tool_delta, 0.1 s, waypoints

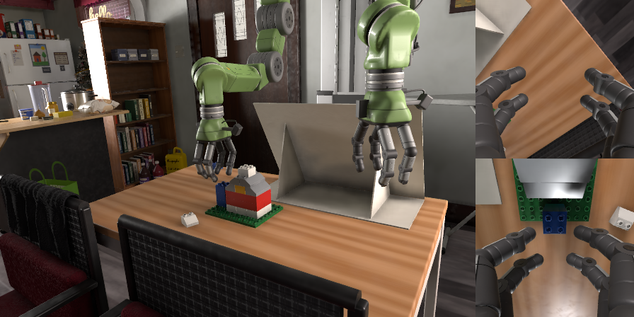R -73 264 868, 0 100 0, -59 0 -81, 43, tips 18 -29 146, 18 30 146, -18 22 145, -18 -22 145. L 255 198 606, 0 100 0, 13 0 -99, 67, tips 19 41 146, 18 -41 147, -18 -42 146, -18 41 147. Base. Camera 358, -2 25 97, 100 6 0

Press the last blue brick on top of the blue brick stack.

R489504475500500485498t501501501i500499501m500505502r500495501 L500499500500500500501t500500500m500500500r500500500 B500499500
